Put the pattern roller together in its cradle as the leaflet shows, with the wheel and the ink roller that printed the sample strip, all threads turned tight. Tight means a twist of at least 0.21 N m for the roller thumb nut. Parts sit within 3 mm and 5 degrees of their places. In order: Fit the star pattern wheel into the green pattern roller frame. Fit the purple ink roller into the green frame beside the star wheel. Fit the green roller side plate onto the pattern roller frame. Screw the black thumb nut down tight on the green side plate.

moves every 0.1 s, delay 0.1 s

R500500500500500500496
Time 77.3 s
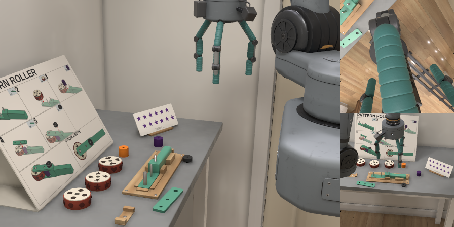C518 R531560516500600500527500596128e556455472

R493504498500505500500
R481510496500513500491
R468517493500520500500
R459521491500526500490
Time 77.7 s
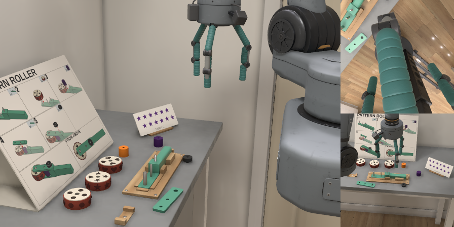C518 R527562515500600500536500593121e553456473

R455523490500529500500
R454524490501530500490
R454524490501531500500
R454524489500531501490
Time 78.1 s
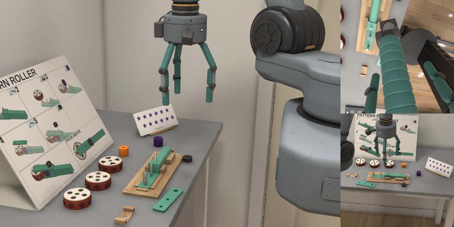C518 R506574510501600500575499566105e536459477

R454524490501530501500
R454524490501531501490
R454524490501531501500
R454524490501530501490
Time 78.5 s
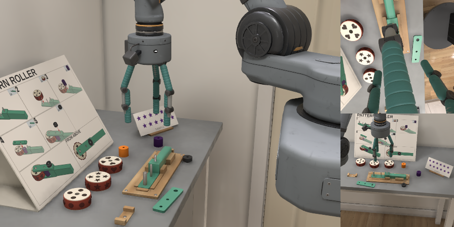C518 R486585506501600500597499524092e517466479

R455526490500528501500
R457529491500525501500
R461533492501520501500
R466537493501514501500
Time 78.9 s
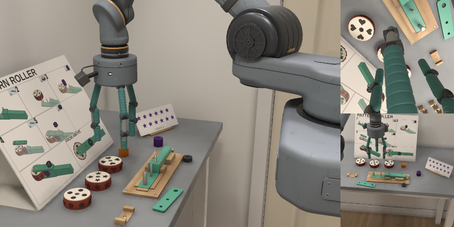C518 R468595502501600499599499487084e499477479

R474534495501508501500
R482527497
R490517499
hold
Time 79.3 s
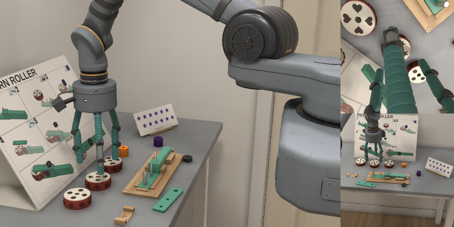C518 R457610499501600500596499473084e487490479

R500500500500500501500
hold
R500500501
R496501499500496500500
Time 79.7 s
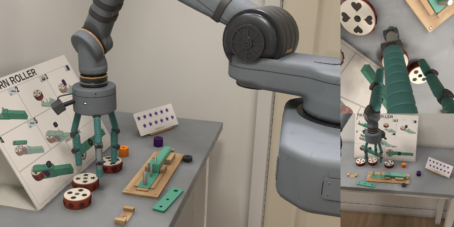C518 R456611499500600500596500473084e487491479

R491501496500488500500
R488502494500482500500
R486503493500480500496
R488507494500483500500
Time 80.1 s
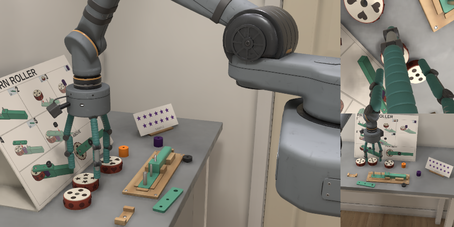C518 R453612497500600500599500489084e485493478

R492513496500489500494
R496516498500494500500
R499517499500498501480
R500512500
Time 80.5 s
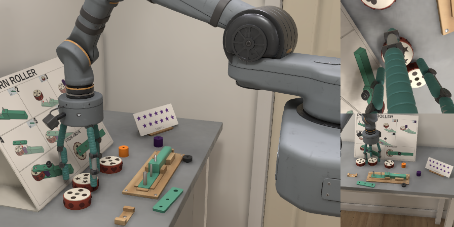C518 R449618495501600500600499508077e481498477

hold
R500500501
hold
hold
R500498500500500500495
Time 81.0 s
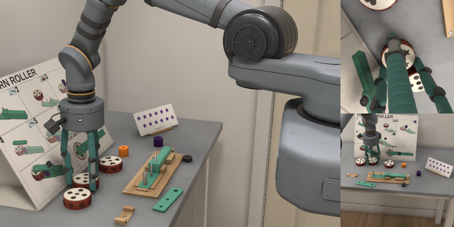C518 R449620496500600500600500508062e481500478

R500488500
R501477500
R507467500500504500500
R516464499500509499500
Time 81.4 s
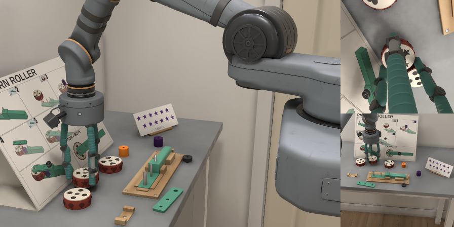C518 R449615496499600500600501508062e482496477

R530475498500517499500
R543489498500523499500
R548497498499526500500
R547499498499526499500
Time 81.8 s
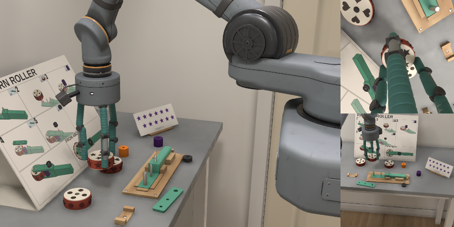C518 R461604495499600501599501484062e491483476

R545500498499525499500
R540501497500522499500
R528505498500515499500
R516508499500509499500
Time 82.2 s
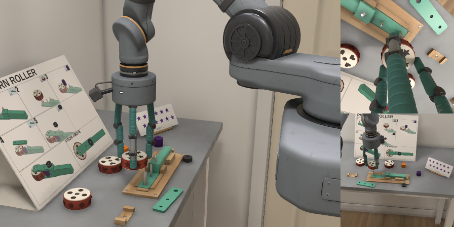C518 R479604494499600500588501452062e500476479

R506506500
hold
R500500500
hold
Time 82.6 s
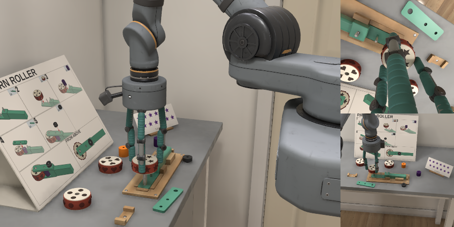C518 R485606494500600500581500442062e500477481

R500501500
R500503500
R500505500
R500505501
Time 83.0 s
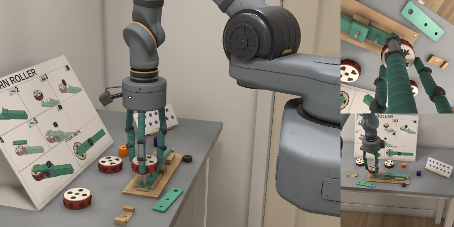C518 R485607494500600500581500442062e500478481

R500505500
R500505500
R500505500
R500504500
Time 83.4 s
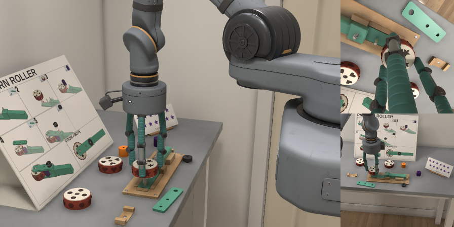C518 R485609494500600500581500442062e499480482

R500504500
R500505500
R500505500
R500505500
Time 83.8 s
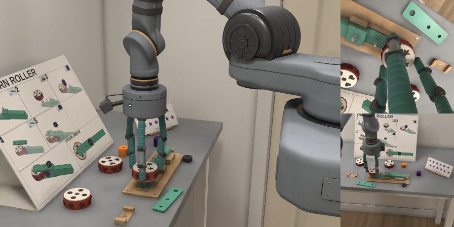C518 R485612494500600500581500442062e498481483

R500505500
R500505500
R500505500
R500505500
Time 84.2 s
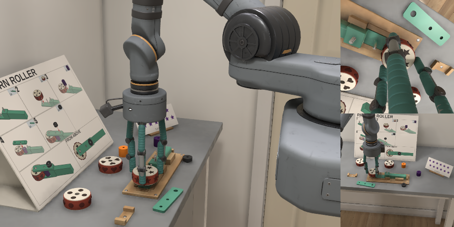C518 R485614494500600500581500442062e497483484

R500505500
R500505500
R500505500
R500503500
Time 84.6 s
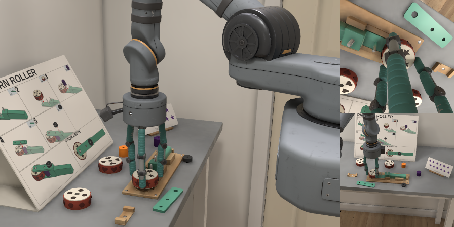C518 R485616494500600500581500442062e496485485

hold
R500500500
hold
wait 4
R500500500500500500512
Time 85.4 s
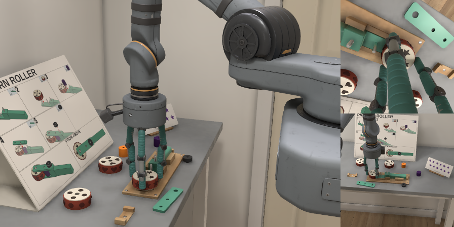C518 R485617494500600500581500442062e496486485

hold
hold
hold
hold
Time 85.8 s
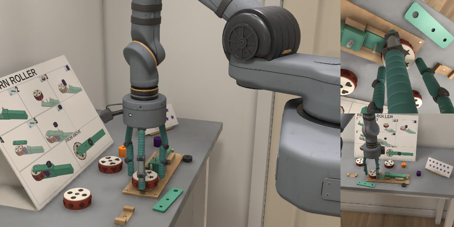C518 R485617494500600500581500442074e496486485

hold
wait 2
R500488500
R500476502
R501471512500501500500
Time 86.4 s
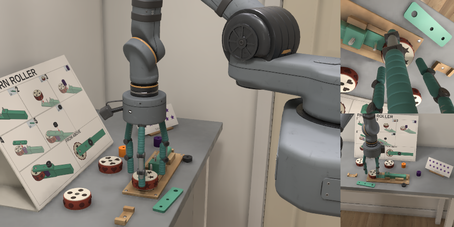C518 R485615494500600500581500442074e496484484

R503474525499502500495
R504485539499503500500
R504496547500504500492
R505501549500504500500
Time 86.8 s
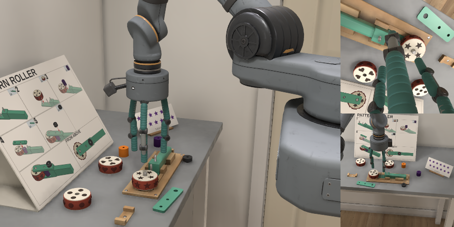C518 R486604507500600500579500439068e505478486

R505501549500503500497
R505501549500503500500
R505501549501504500496
R504501549501504500500
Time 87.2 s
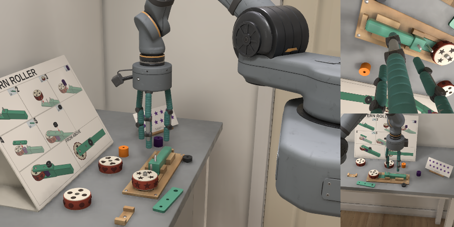C518 R489605529500600499576499435062e510485498

R504500549501503500496
R504500549501503501500
R504501549501504501500
R504507545501503500500
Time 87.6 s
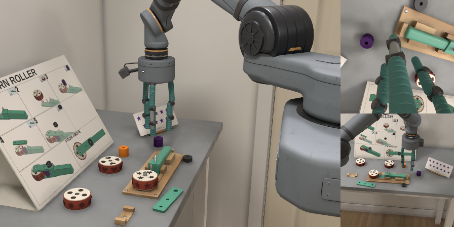C518 R491605550500600499572499431056e514495508

R503514539501502500500
R501518525501502501500
R499519511501501501497
R498512503502500501497
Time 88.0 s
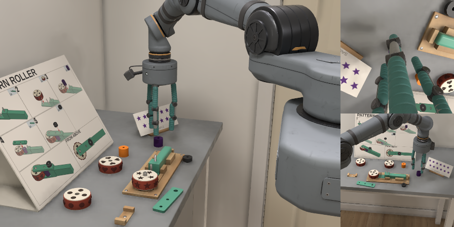C518 R492610563501600498570498428056e517512517

hold
hold
R500499501500500500500
hold
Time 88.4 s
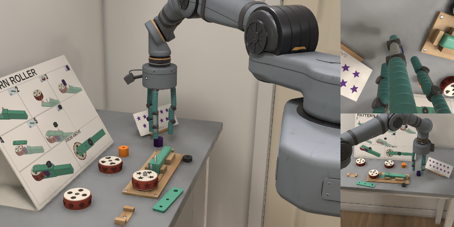C518 R492613564500600500570500428053e517514517

hold
hold
R499505500500500500497
R498510500500500500489
R498511499
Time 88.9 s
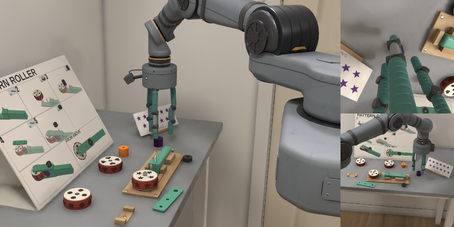C518 R492614564500600499570500429052e517515517

R498509499501500500476
R500505500
hold
hold
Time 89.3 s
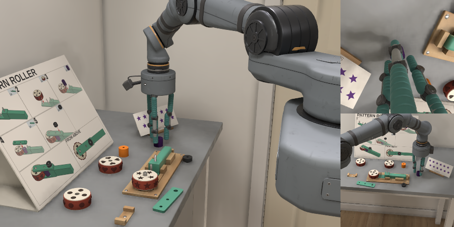C518 R491618564500600500570500428031e516518517

hold
hold
R500487500500500500494
R500473499
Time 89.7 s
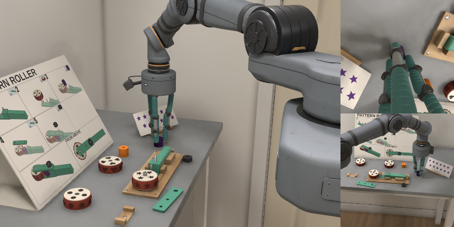C518 R491618564500600500570500428026e517518517

R499462493
R499461484
R499472469
R498487455
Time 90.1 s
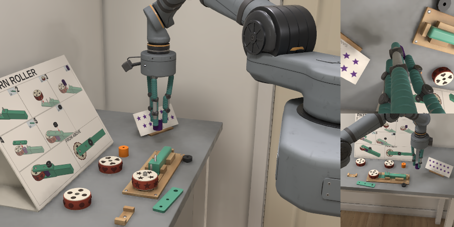C518 R491602559499600501570501428026e517503514

R497497449
R497499448
R498500448
R498500448e493478477
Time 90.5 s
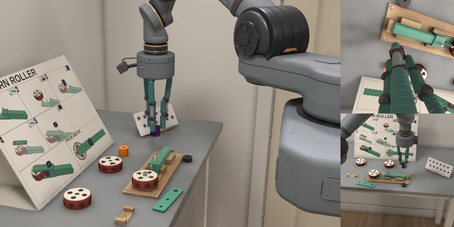C518 R490600537499600501570501429026e513487502

R498500448
R499500450
R498501453
R498503460
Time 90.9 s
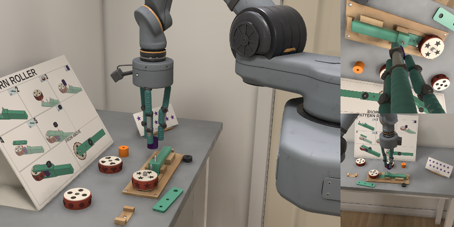C518 R489600515499600501570501429026e510478491

R499509475
R500513489
R500510496
hold
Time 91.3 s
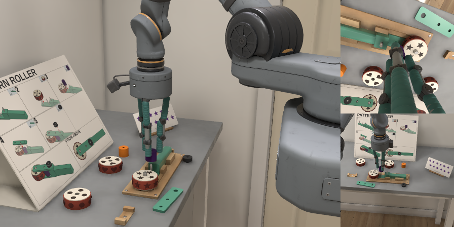C518 R488604505500600500570500428026e506477486

hold
hold
hold
R500502501
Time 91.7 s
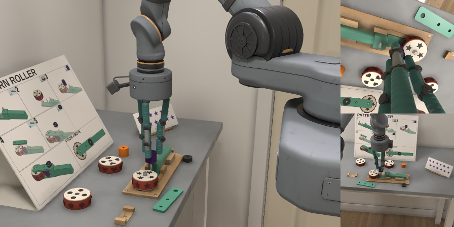C518 R488604505500600500570500428026e506477486

R500505500
R500506500
R500505500
R500505500
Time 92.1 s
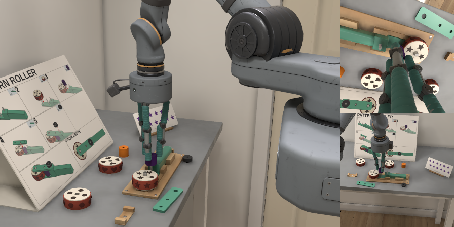C518 R488606505500600500570500428026e505479487

R500505500
R500505500
R500505500
R500506500
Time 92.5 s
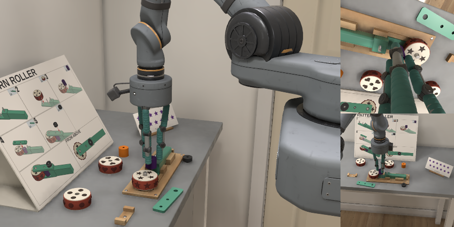C518 R488608505500600500570500429026e504480488

R500506500
R500505500
R500505500
R500505500
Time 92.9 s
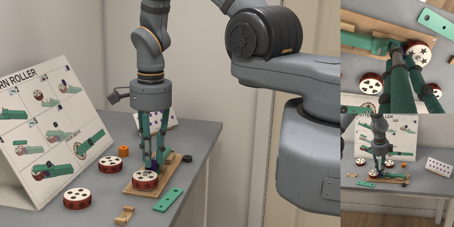C518 R488611505500600500570500428026e503482489

R500505500
hold
hold
hold
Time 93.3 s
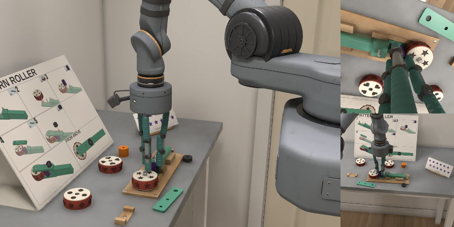C518 R488613505500600500570500428026e502484490

R500500500500500500511
hold
hold
hold
hold
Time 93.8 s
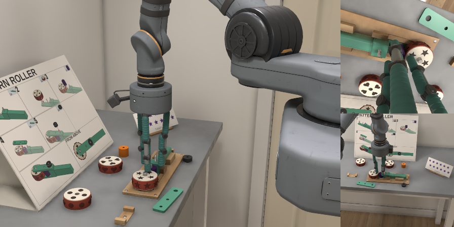C518 R488613505500600500570500428037e502484490

hold
R500488500
R501477497500499500508
R505476485500495500500
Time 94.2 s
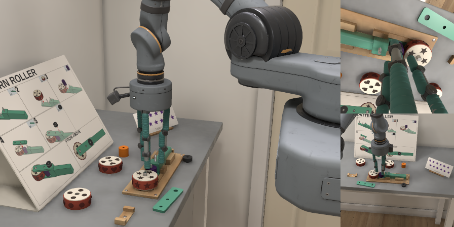C518 R488609505500600500570500429037e503482489

R510482470500490500518
R513490461500486500500
R515497459499485499518
R512500469499489499500
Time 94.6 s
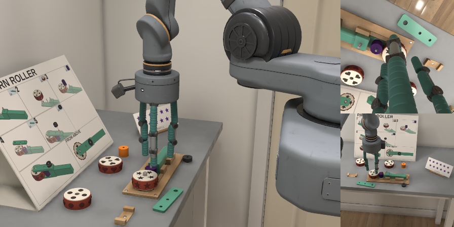C518 R493602491499600501581501441057e506473480

R507501482499494499500
R504502489499496500500
R503502489500496500500
R504501489500496500500
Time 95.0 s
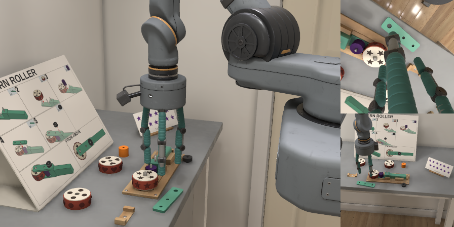C518 R496603483500600500586500450066e505471476

R504501489500497499500
R503501490500497500500e497501492
R503502489500496500500e498502489
R503509491
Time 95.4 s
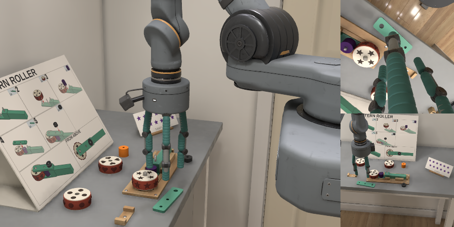C518 R498604479500600500589500455066e504471474

R503517493
R502520496499499500500
R501520497
R501521496
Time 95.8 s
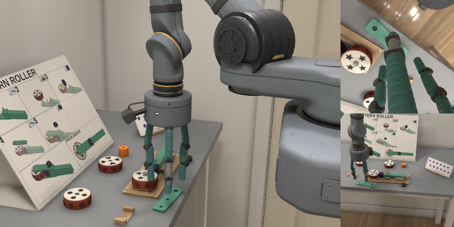C518 R499611476500600499590500457066e500477476

R501521497
R501514499
Re509503488
Re511499485
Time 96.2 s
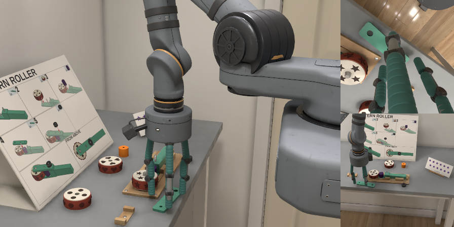C518 R499618475500600499590500457066e496486480

Re511498485
hold
hold
R500505500500499500500
R500509500500498500491
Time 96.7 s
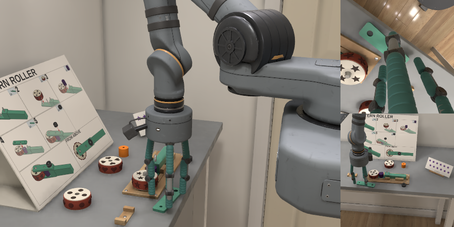C518 R499618475500600499590500457066e496485480

R499510500
R499509500501499500472e498509500
R500505500e501505498
Re502501498
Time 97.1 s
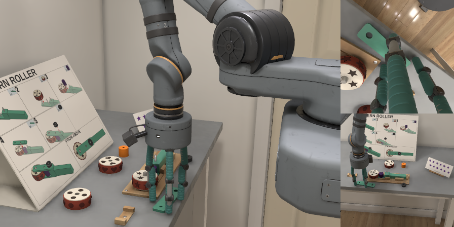C518 R499622475500600500591500459055e494490482

hold
R500500501
hold
R500500500500500500492
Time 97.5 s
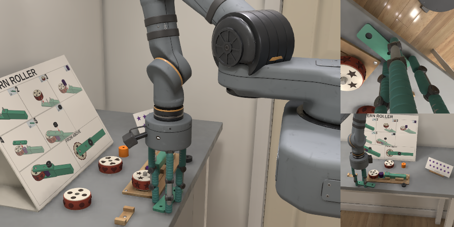C518 R499622475500600500591500459044e495490481

R500498500
R500487500
R500474500500499500500e516472482
R499464503499492500500e522463475
